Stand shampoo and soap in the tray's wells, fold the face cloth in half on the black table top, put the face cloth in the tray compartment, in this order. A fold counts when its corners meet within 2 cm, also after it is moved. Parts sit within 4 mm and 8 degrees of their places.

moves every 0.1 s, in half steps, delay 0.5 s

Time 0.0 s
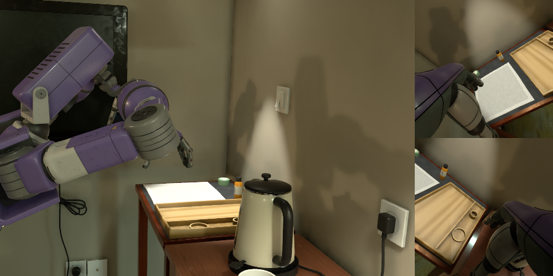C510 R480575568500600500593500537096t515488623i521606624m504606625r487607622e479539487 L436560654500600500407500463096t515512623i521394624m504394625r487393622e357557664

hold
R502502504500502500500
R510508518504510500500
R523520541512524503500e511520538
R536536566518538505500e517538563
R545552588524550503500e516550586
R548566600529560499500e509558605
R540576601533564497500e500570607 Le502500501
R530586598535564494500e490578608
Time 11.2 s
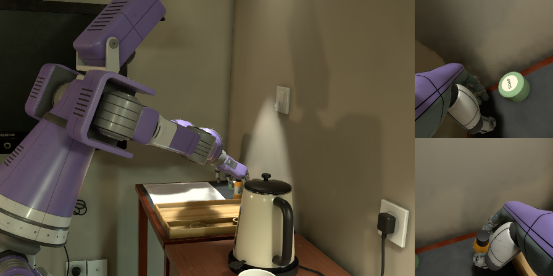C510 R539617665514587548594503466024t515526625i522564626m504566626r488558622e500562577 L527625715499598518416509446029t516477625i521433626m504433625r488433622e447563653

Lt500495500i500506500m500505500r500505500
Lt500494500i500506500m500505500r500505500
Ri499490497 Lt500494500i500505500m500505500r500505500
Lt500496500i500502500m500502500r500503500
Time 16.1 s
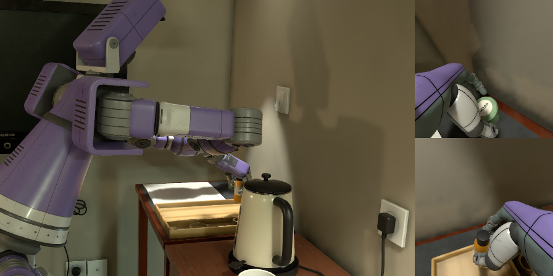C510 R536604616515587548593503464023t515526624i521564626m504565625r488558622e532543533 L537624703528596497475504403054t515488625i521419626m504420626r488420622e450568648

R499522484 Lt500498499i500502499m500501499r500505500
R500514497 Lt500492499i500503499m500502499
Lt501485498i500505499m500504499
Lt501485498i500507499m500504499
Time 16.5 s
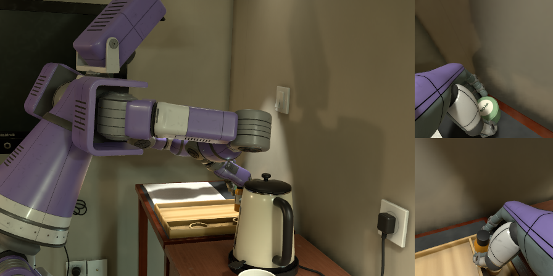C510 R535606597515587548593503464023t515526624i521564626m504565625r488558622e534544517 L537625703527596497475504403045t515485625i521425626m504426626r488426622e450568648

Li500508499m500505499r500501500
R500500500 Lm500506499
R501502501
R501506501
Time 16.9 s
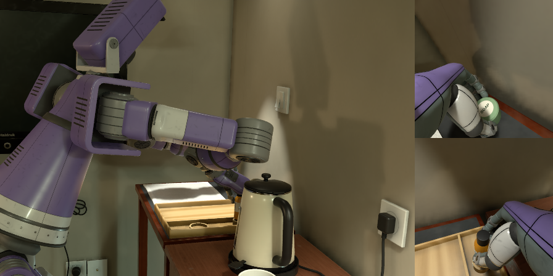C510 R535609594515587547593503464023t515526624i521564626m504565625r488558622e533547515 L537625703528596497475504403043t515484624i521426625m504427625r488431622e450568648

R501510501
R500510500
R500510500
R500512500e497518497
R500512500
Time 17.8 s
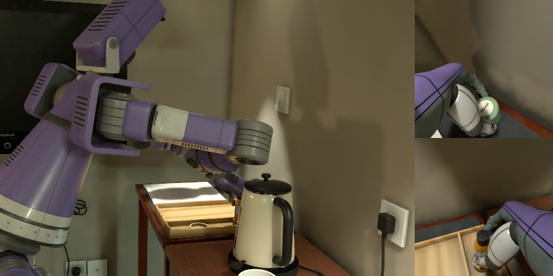C510 R535612594515587547593503464023t515526624i521564626m504565625r488558622e533549515 L537625703528596497475504403042t516483624i521426626m504427625r488432622e450568648

hold
hold
hold
Rt500510498i500493498m500497499
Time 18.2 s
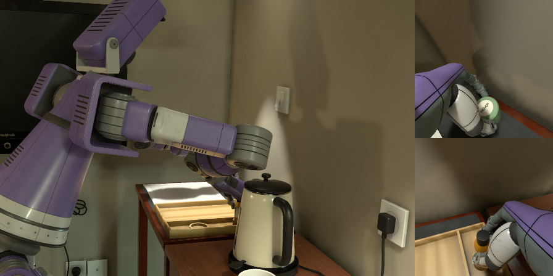C510 R535614594515587547593503464023t515526624i521564626m504565625r488558622e532552515 L537625703528596497475504403042t516483624i521426626m504427625r488432622e450568648

Rt500503500i500498500m500499500
Rt500499500i500501500m500501500r500501500
Rt500499500i500502500m500502500r500502500
R500502500t500499500i500502500m500502500r500503500
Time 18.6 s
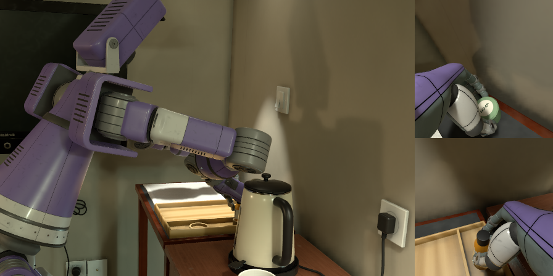C510 R535615594515587547593503464023t515526624i521564626m504565625r488558622e532553515 L537625703528596497475504403042t516483624i521426626m504427625r488432622e450568648

Rt500498500i500503500m500503500r500503500
Rt500494500i500507500m500506500r500508500
Ri500509500m500506500r500509500
Rt500497500i500506499r500510500
Rr500509500
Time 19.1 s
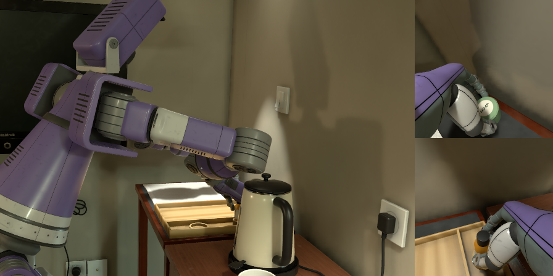C510 R535615594515587547593503464028t515524625i521566626m504567625r488559622e532553515 L537625703528596497475504403042t516483624i521426626m504427625r488432622e450568648

Rt500501500
hold
R500496500t500499500i500502500m500502500r500502500 L500496500
R499482496 L500480500
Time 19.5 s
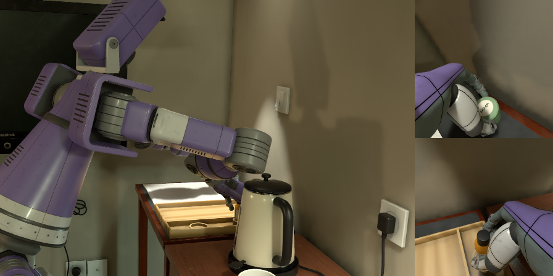C510 R535615594515587547593503464040t515518625i521574626m504573625r488569622e532553515 L537625703528596497475504403042t516483624i521426626m504427625r488432622e450568648

R499462490 L497462497
R496438484 L492444483499504499500
R493422479t500503500i500497500m500497500r500497500e503458480 L485440464500510500500
R495424477493496501500t500505500i500498500m500499500e505450479 L479458437500520500500
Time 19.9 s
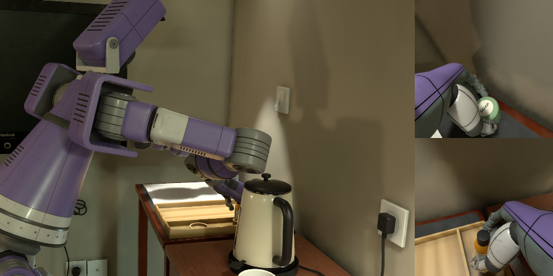C510 R535615594515587547593503464040t515519625i521574625m504574625r488575622e532553514 L537624703528596497475504403042t516483624i521426626m504427625r488432622e450568648

R498432477486490503500t501509498i500496499m501497499e503452480 L475484413499528501500e434530524
R502444479477486502500t500502500i500499500m500499500 L472500402499532501500e437530519
R505452479473482504500t500499500i500499500m500499500 L474502398497534500500e445526512
R503458480472480505500 L472504399497534500500e452524507
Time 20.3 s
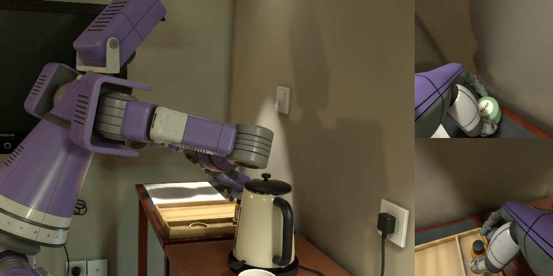C510 R534602591515587547593503464042t515518625i521575625m504575625r488575622e533547510 L535614700528596496472504404042t516483624i521426626m504427625r488432622e443570653

R505460479470480504500t500498500 L472502399499532501500e457518505
R506460480470480504500 L474504398499532501500
R506460480472482502500 L475502399499532501500
R505462482473482504500 L474504400499532501500
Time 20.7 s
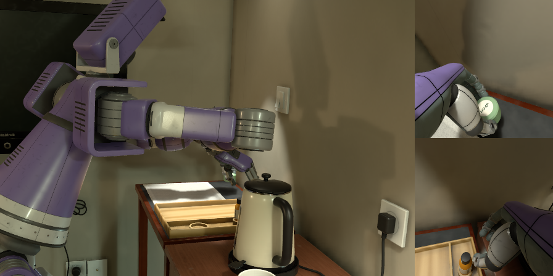C510 R534590585509593535596501473034t515523624i521573625m504573625r488573622e533537506 L530612679526596490452504413042t516483624i521426626m504427625r488432622e430576657

R503466483476484504500 L474502400497532500500
R503476489483488502500 L475500402500532500500
R502486493489494500500 L474500403500530500500e490506498
R500494497494498500500 L475502402499530501500
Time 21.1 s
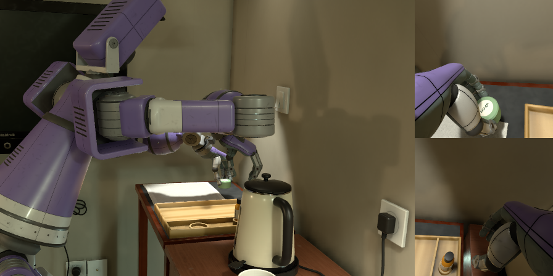C510 R535581580503599515599499488036t515521624i521572625m504573625r488573622e533529505 L524612657523596484432504426042t516483624i521426626m504427625r488432622e422580658

L474502400499532501500
L474500398497532500500
L474500403497530500500
L475500402500532500500
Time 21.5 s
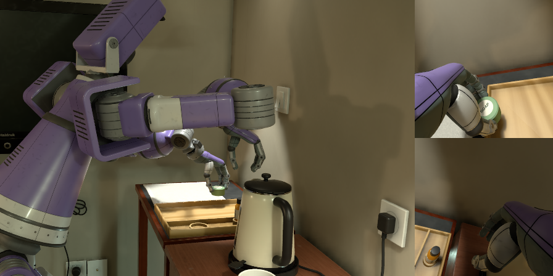C510 R535576577501600501600500497036t515521624i521572625m504573625r488573622e532525505 L518612636519596480417504444042t516483624i521426626m504427625r488432622e418583657

L475502402500532500500t500487498i499508499m501506498e517510486
L475502402499530501500e522508485
L476502406499530501500
L479510423500526500500
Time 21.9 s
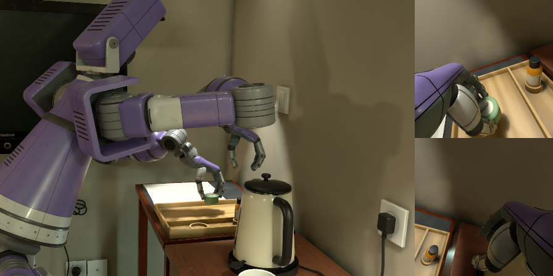C510 R535576577500600500600500497036t515521624i521572625m504573625r488573622e532525505 L512612614513596475406504465042t516483624i521426626m504427625r488432622e418586654

L484522446500518500500
L491528467
L496528487499504501500
L500518497
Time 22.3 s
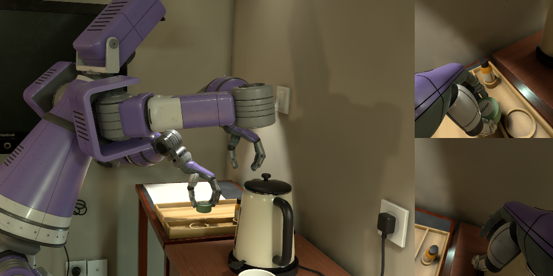C510 R535576577500600500600500497036t515521624i521572625m504573625r488573622e532525505 L506613592507596473401503488042t515483624i521426626m505427625r488432622e423588650

hold
hold
hold
L501500501
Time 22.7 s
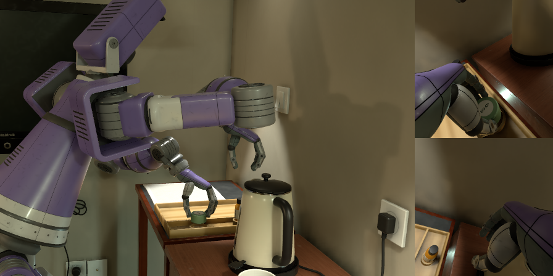C510 R535576577500600500600500497036t515521624i521572625m504573625r488573622e532525505 L504618584504596472400503496042t515483624i521426626m505427625r488432622e423591647

L503504503
L504506504
L501510501
L500512500
L500512500
L500510500
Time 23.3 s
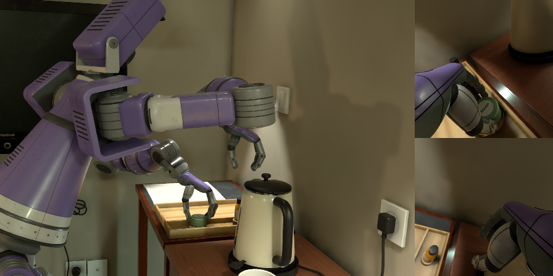C510 R535576577500600500600500497036t515521624i521572625m504573625r488573622e532525505 L504619585504596472400503496042t515483624i521426626m505427625r488432622e423591647

L500508500
hold
hold
Lt500489499i500506499m500505499
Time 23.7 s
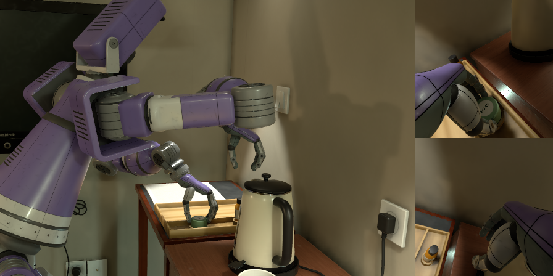C510 R535576577500600500600500497036t515521624i521572625m504573625r488573622e532525505 L504621585504596472400503496042t515483624i521426626m505427625r488432622e422592647

Lt500496500i500502500m500502500
Lt500501500i500499500m500499500
Lt500501500r500498500
Lt500501500i500498500m500498500r500497500
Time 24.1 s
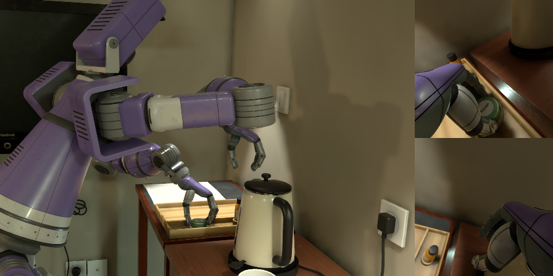C510 R535576577500600500600500497036t515521624i521572625m504573625r488573622e532525505 L504623585504596472400503497042t515483624i521427626m505427625r488432622e422592646

Lt500502500i500497500m500497500r500496500
Lt500505500i500494500m500494500r500494500
Lt500504500i500494500r500489500
Lt500501500m500496500r500490500
Li500499500
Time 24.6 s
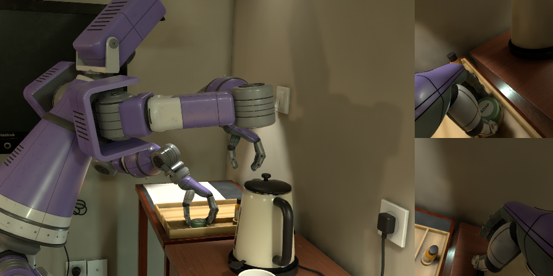C510 R535576577500600500600500497036t515521624i521572625m504573625r488573622e532525505 L504623585504596472400503496045t515486625i521425626m505426625r488432622e422592646

Lt500500499i500499500m500498500r500496500
L500484503
L500466506t500501500
L498446513
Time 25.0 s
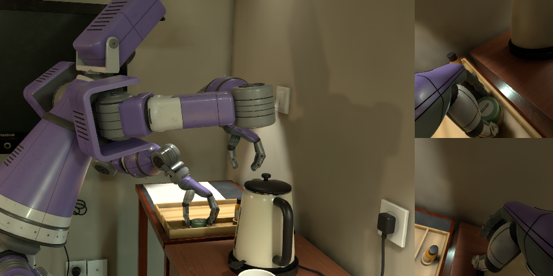C510 R535576577500600500600500497036t515521624i521572625m504573625r488573622e532525505 L504623585504596472400503496055t515489625i521419626m504420625r488422622e422592646

L495434521e514470526
L494444525e507470527
L494466523500500500500e498480521
L497486514
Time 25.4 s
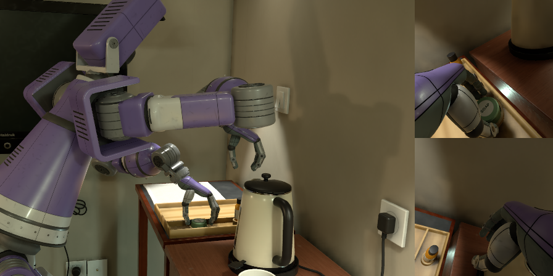C510 R535576577500600500600500497036t515521624i521572625m504573625r488573622e532525505 L504622585504596472400503496056t515489624i521418626m504418625r488417622e422592647

L500494506
hold
hold
hold
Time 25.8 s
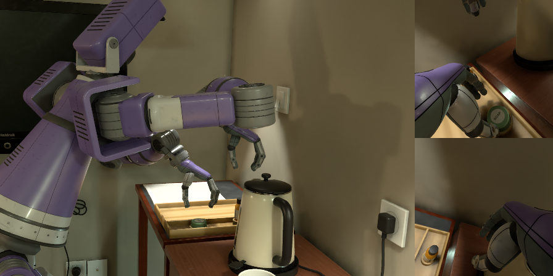C510 R535576577500600500600500497036t515521624i521572625m504573625r488573622e532525505 L503608590504596472400503496057t515490624i521418626m504418625r488417622e424586652

Lt500502500i499497500m500503499r500501499
Lt500508501i498489501m500520490r500514496
Lt500516500i496482499m501534471r501532481
Lt500519499i495481498m502533456r502541457
